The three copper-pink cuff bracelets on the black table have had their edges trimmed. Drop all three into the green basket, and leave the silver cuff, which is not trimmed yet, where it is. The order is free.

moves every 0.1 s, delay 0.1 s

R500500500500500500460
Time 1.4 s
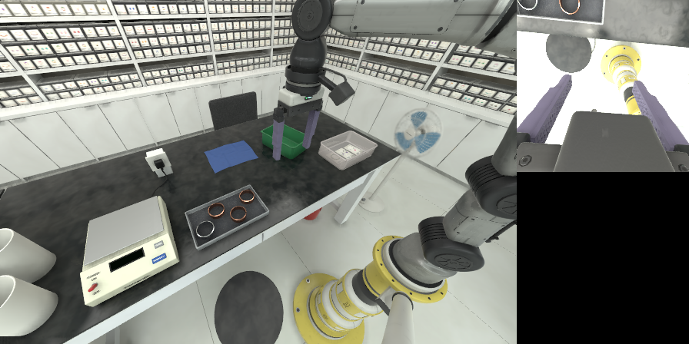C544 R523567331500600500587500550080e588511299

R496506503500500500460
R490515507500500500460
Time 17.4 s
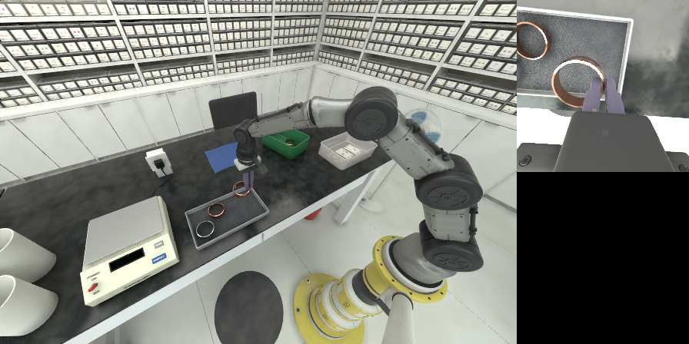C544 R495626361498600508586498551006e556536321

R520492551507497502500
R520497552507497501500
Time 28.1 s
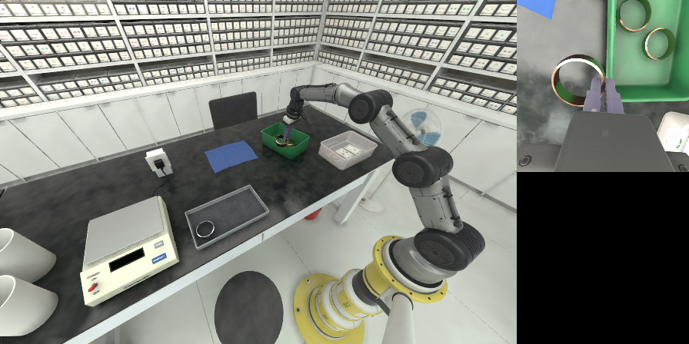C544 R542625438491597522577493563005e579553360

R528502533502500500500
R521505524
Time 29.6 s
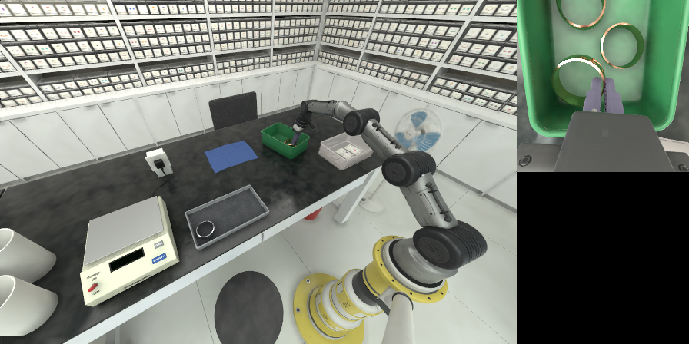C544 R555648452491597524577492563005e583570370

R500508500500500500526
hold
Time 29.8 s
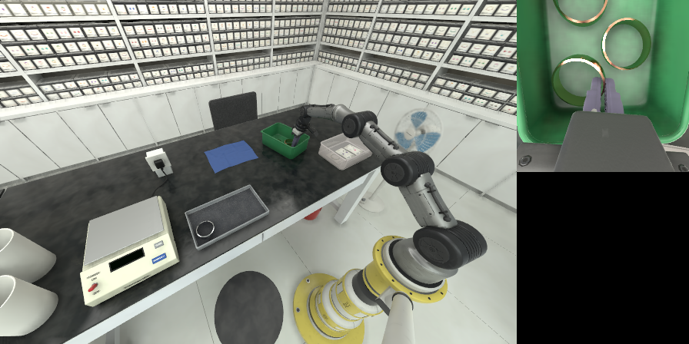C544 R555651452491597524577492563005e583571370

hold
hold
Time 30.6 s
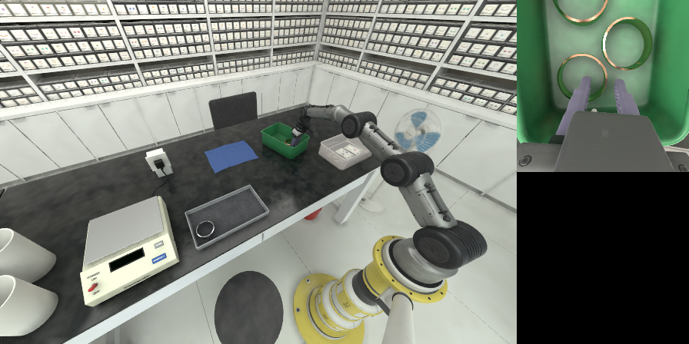C544 R555648452491597524577492563031e583569369

R500461500500500500540
R501457497500500500540
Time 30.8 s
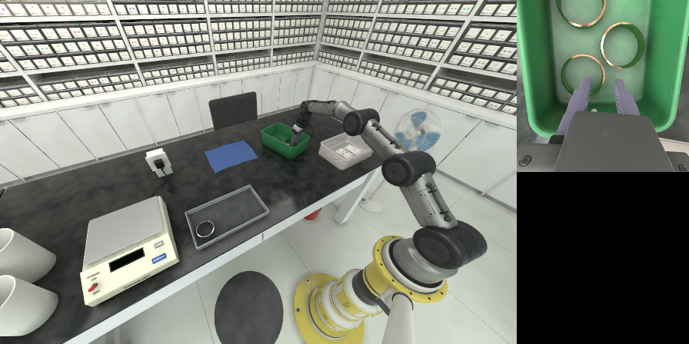C544 R555640452491597524577491563031e583565368

R502455494500500500540
R503459492500500500533
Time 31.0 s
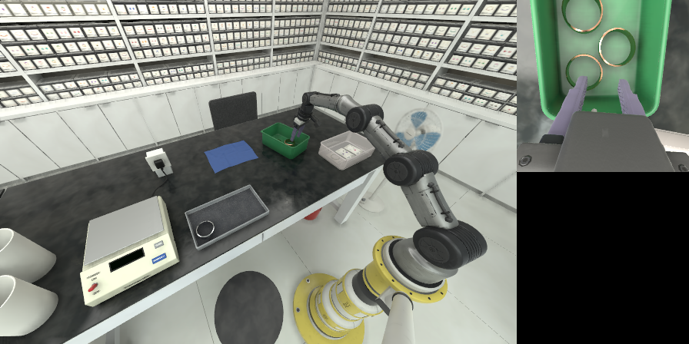C544 R555630451491597524577491563055e584560366

R503464491
R503472492
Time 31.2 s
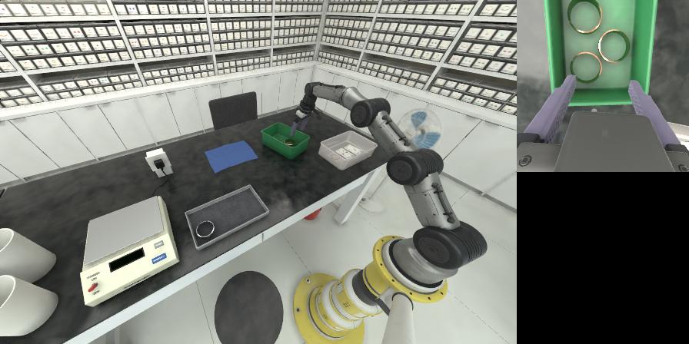C544 R556622449491597524577491563080e585555364

R502480494
R501491496
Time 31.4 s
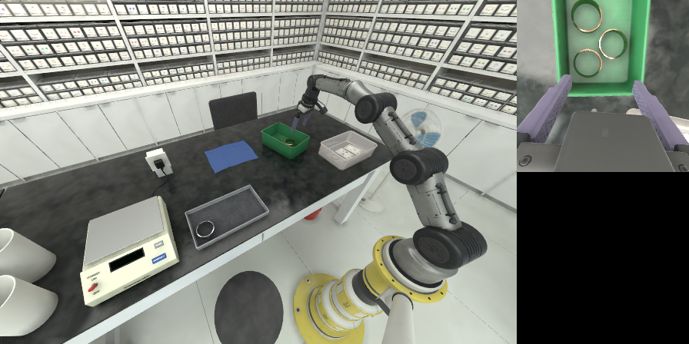C544 R556616448491597525577491563080e585552363

hold
R500501500
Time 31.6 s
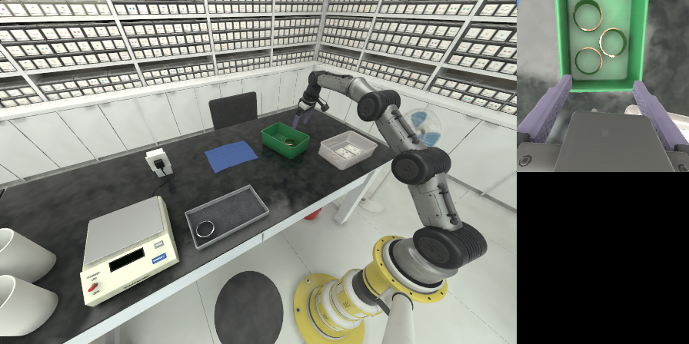C544 R556614447491597525577491563080e585552362

hold
hold
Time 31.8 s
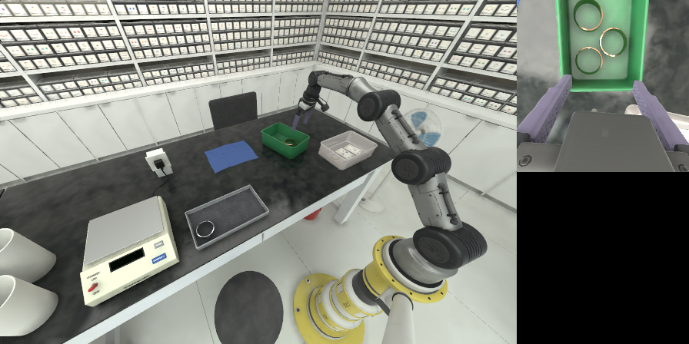C544 R556614447491597524577491563080e585552362

hold
hold
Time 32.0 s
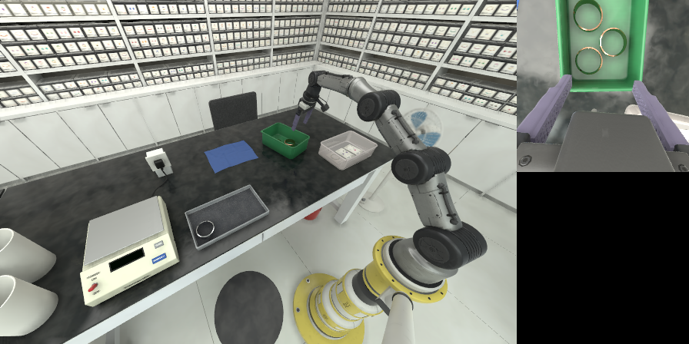C544 R556614447491597524577491563080e585552362

hold
hold
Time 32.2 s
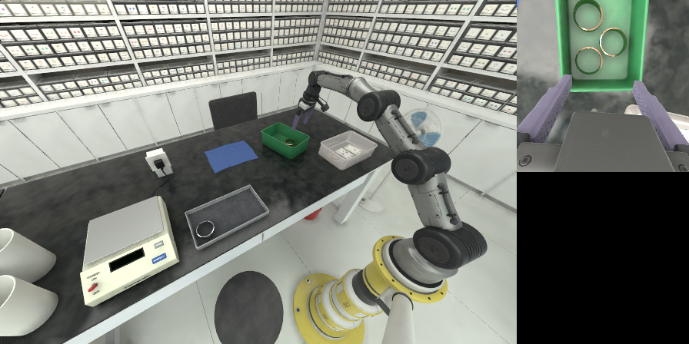C544 R556614447491597524577491563080e585552362

hold
hold
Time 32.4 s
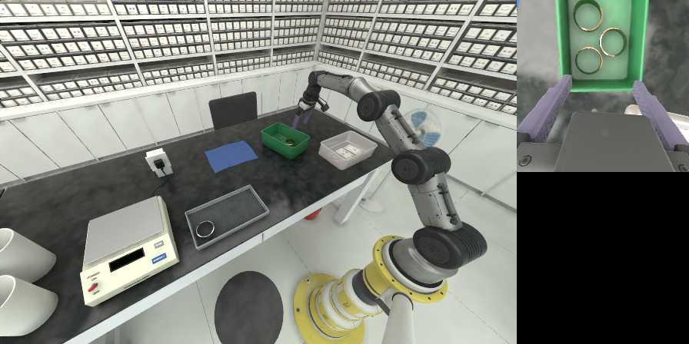C544 R556614447491597524577491563080e585552362

done
